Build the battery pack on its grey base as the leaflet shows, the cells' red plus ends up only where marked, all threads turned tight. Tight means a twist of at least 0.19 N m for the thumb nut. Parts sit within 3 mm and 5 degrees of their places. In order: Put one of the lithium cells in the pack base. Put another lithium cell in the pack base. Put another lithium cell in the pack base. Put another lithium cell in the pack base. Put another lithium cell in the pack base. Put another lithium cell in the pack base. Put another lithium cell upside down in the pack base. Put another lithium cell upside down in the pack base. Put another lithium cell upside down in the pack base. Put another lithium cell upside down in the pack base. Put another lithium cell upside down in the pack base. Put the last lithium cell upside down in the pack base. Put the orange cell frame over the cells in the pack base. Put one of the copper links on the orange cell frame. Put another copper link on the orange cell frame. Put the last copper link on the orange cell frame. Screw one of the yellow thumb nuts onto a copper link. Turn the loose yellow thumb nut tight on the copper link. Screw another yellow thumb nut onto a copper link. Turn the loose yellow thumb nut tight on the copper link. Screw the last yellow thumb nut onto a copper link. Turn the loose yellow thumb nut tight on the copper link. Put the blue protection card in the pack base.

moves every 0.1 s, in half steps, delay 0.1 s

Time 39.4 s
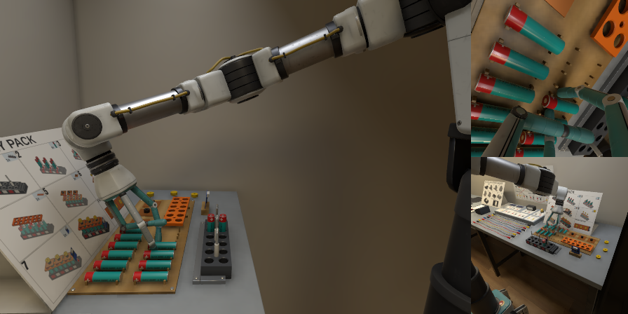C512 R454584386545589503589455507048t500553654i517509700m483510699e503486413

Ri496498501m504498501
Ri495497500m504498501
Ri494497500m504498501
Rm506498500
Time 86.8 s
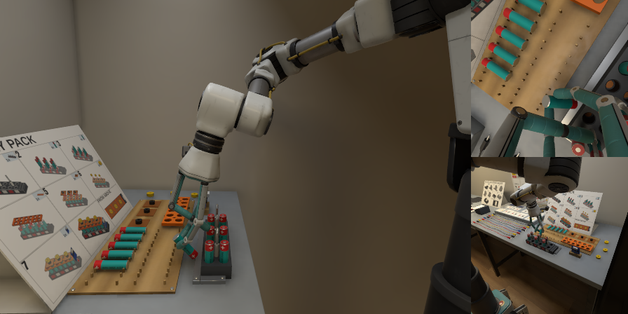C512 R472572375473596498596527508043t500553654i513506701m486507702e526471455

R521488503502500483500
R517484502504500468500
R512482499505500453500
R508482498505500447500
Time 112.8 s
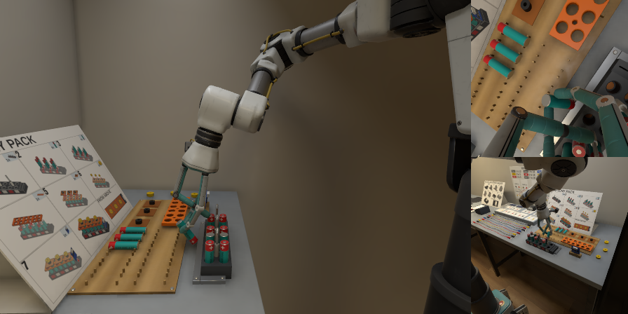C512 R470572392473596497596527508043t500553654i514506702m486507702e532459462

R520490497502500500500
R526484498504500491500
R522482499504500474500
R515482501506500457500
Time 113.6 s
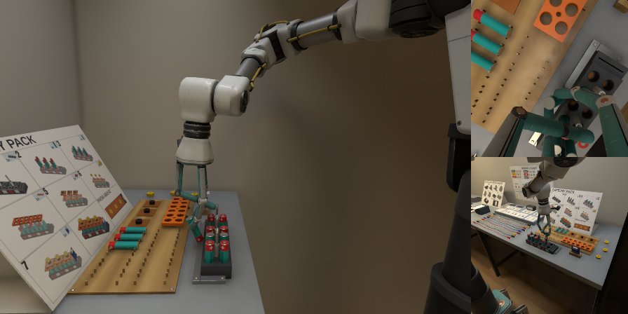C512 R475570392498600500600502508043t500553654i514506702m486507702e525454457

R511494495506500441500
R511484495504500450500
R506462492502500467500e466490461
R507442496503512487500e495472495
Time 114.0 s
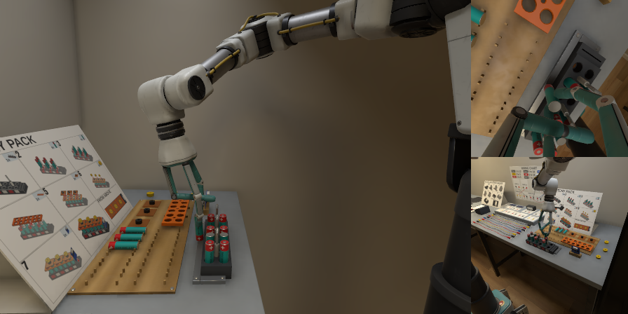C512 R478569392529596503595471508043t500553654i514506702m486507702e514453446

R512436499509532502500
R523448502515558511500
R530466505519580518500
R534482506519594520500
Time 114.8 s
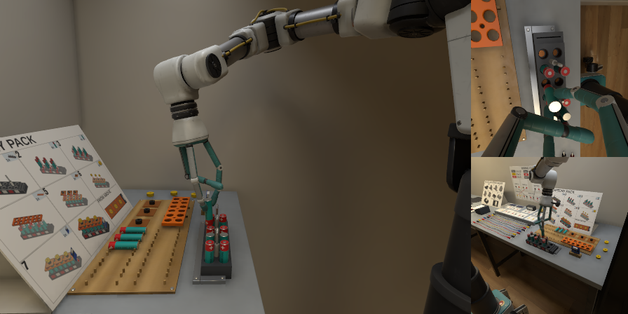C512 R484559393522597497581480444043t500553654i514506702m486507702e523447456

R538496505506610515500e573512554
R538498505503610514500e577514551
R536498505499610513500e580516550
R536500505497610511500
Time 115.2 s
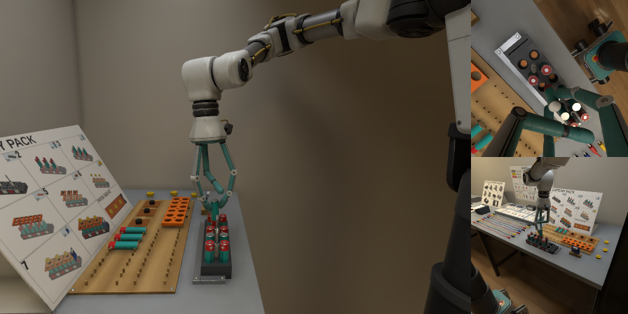C512 R489559394512599493543488411043t500553654i514506702m486507702e534448464

R536500505492610510500
R532510502492592508500
R525522502493564504500
R516528498496534501500
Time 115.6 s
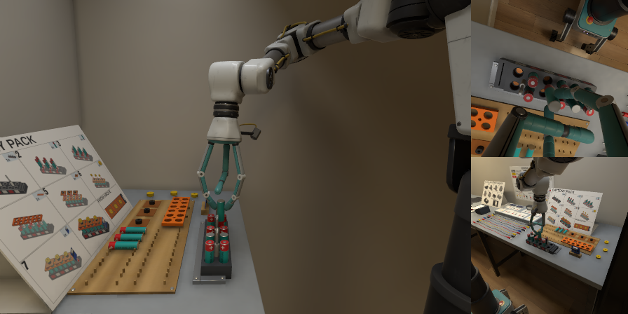C512 R494559395498599487480487403043t500553654i514506702m486507702e546451471

R508522498498516500500
R504512499
hold
hold
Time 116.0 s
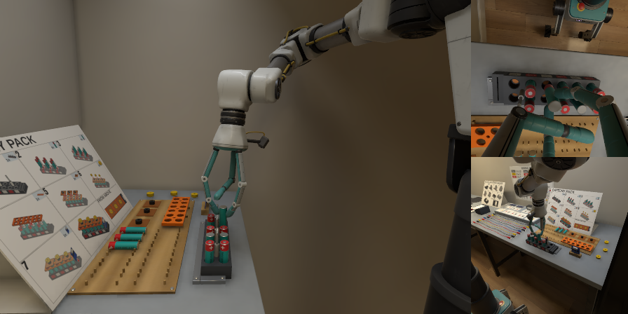C512 R495563395495599485466485407043t500553654i514506702m486507702e549453472

hold
hold
R502504500
R502508500499500502500
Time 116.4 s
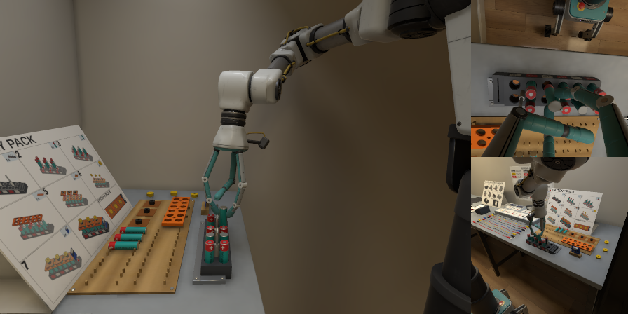C512 R495564395495599485466484407043t500553654i514506702m486507702e549453472

R502512500
R502512500
R502512500500500500500
R503514497
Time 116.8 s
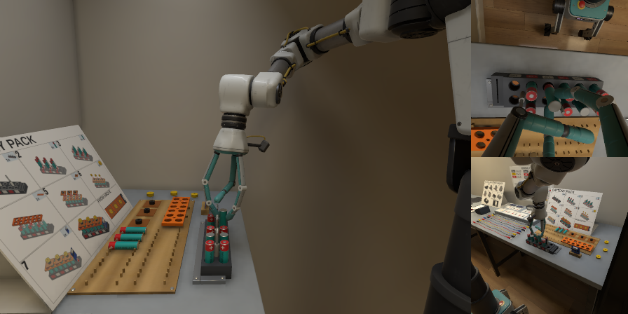C512 R495566395494599485466484408043t500553654i514506702m486507702e549454472

R503518497
R503524497
R502528500
R502528500
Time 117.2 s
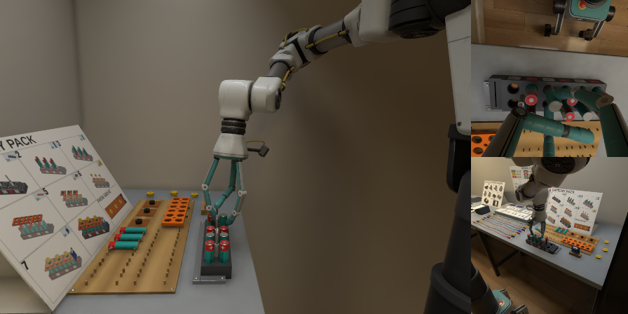C512 R495569395495599485466484407043t500553654i514506702m486507702e548455471

R501520498
hold
hold
hold
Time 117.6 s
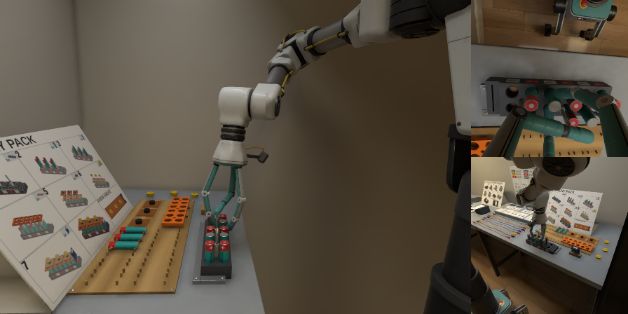C512 R495573395495599485466484407043t500553654i514506702m486507702e546456470

hold
Ri504502500m496502500
Ri505503500m495503500
Ri506504500m494504500
Ri502502499m498501499
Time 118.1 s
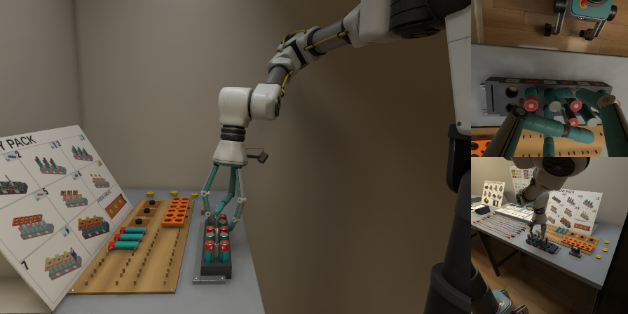C512 R495573395494599485466484407045t500553654i516507702m485507702e546456470

Ri499500498m501500498
hold
Ri499500499
hold
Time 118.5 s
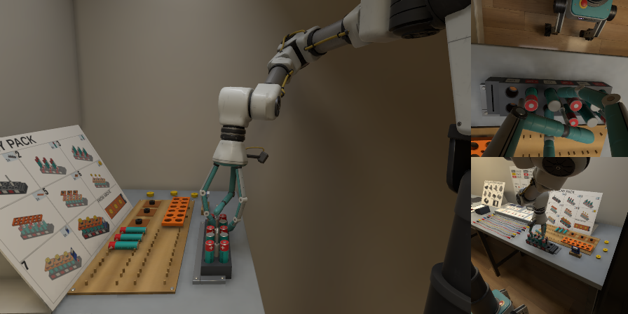C512 R495573395494599485466484407049t500553654i518509700m483509700e546456470

Rm500501499
hold
hold
hold
R504476499
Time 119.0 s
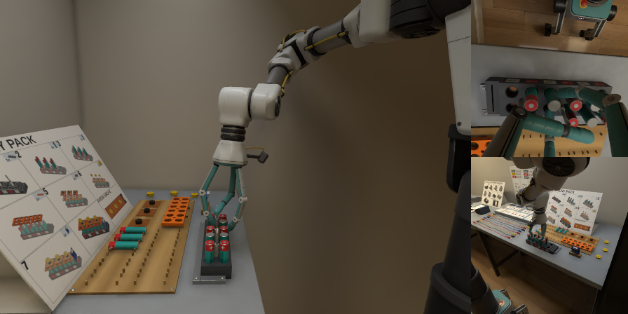C512 R495573395494599485466484407049t500553654i518509700m483510699e546456470

R501450498
R497414497500502500500
R488398493500506502500
R455420486501528506500
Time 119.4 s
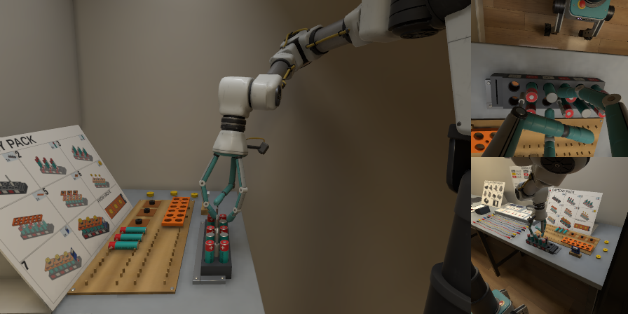C512 R495567395494599485466484408049t500553654i518509700m483510699e549455472

R420460479500550510500
R392496471498570515500
R377514469496578517500e429512464
R374518467493580520500e428520458
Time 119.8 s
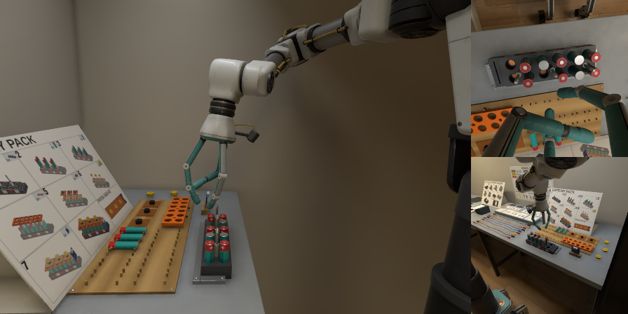C512 R482558392485598488443481420049t500553654i518509700m483510699e545453470

R374518465489580523500e432524457
R374520467485580524500
R379528468482580525500
R392550471479578524500
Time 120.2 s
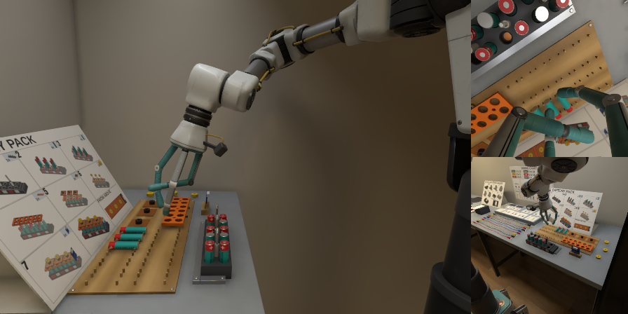C512 R460561388470595492418470452049t500553654i518509700m483510699e533457463

R412572477477572524500
R442578483482554519500
R471570491489534513500
R491546496494516508500
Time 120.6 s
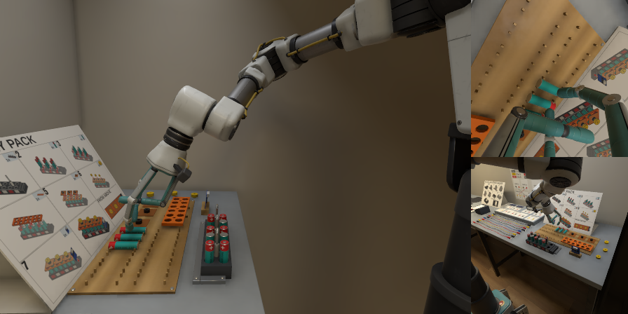C512 R446570385458591496410458485049t500553654i518510700m483510699e526467456

R498524499
hold
R501502498
Re498494500
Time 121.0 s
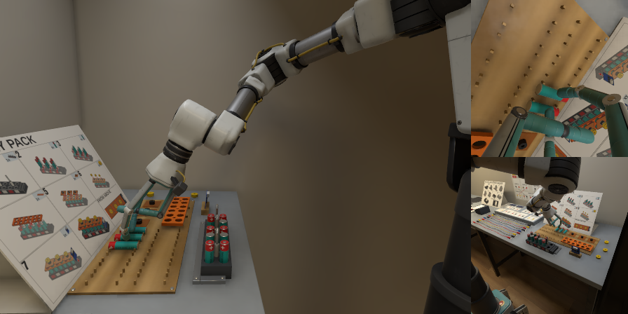C512 R444576385455589496411455493049t500553654i518510700m483510699e526472454

hold
hold
hold
hold
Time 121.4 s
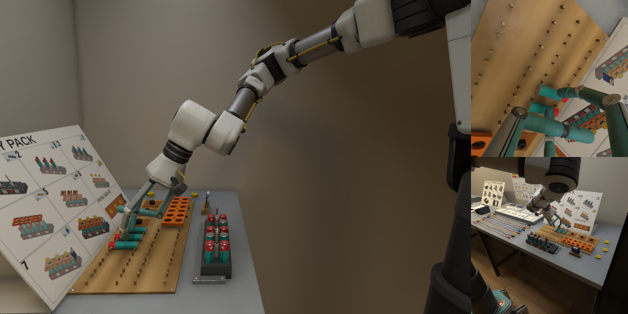C512 R444576385455589496411455493049t500553654i518510700m483510699e525471454

R504512499
R505528497
R505540497
R505542497
R504530499
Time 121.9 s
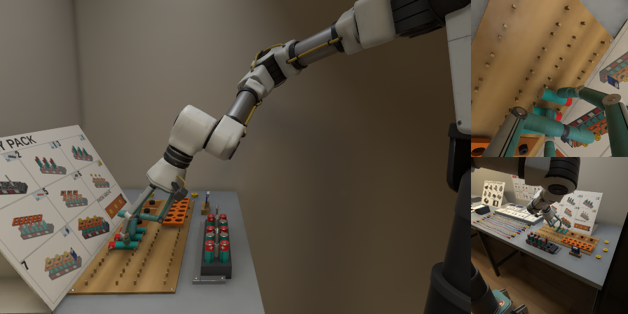C512 R445580385455589496411455493049t500553654i518510700m483510699e525473453

R504516499
hold
hold
hold
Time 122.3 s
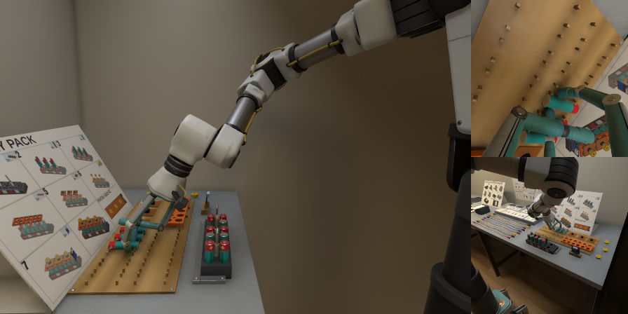C512 R445584385455589496411455493049t500553654i518510700m483510699e525476452

Ri495498500m504497501
hold
Ri495497500m504497501
Ri495497500m505497500
Rm506498500
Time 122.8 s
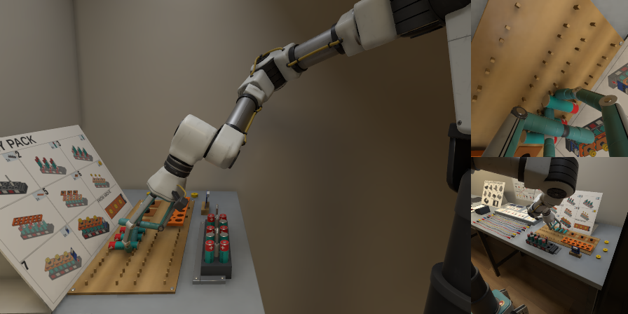C512 R445584385455589496411455493044t500553654i514508701m485508701e525476452

Ri494498500m507498499
Ri493498500m507498499
hold
hold
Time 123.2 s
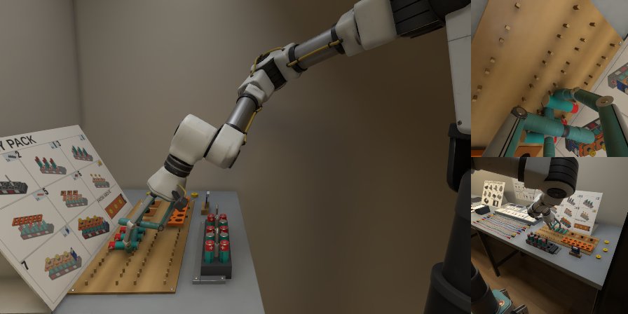C512 R445584385455589496411455493043t500553654i513507702m486507702e525476452

hold
R502478500
R504454499502496500500
R508434500515472501500e502454518
R517430502529442499500e501438520
